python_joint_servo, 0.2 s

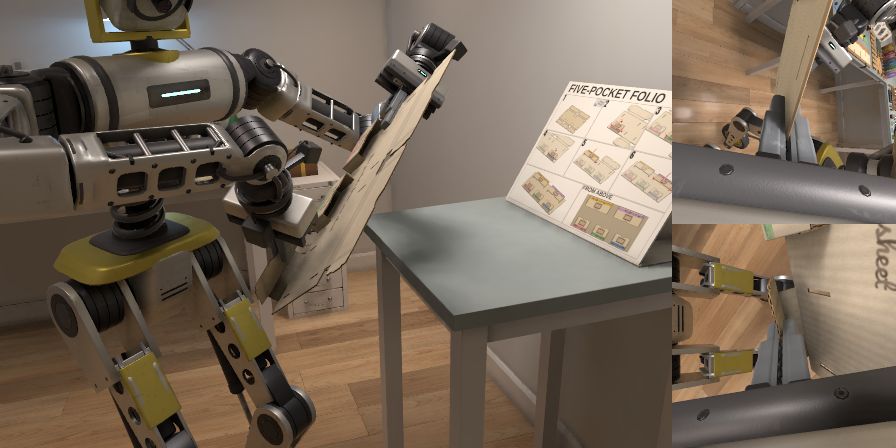R joints 84 40 -92 114 112 -64 -32, 319 -27 907, -32 48 -81, 95 21 -24, 1. L joints 31 51 -1 115 -65 92 9, 373 194 1057, 5 -85 -53, -65 -43 63, 1. Torso joints 370. Camera 817 -555 1191, -57 75 -33, 81 59 -6
right.servo_j([1.464, 0.702, -1.608, 1.994, 1.959, -1.125, -0.557])
right.gripper.move(0.001)
left.servo_j([0.544, 0.896, -0.015, 2.011, -1.139, 1.611, 0.162])
left.gripper.move(0.001)
torso.move(0.370)

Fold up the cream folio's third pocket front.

right.servo_j([1.509, 0.783, -1.590, 2.116, 1.929, -1.114, -0.482])
right.gripper.move(0.000)
left.servo_j([0.538, 0.945, -0.043, 2.013, -1.108, 1.559, 0.432])
left.gripper.move(0.000)
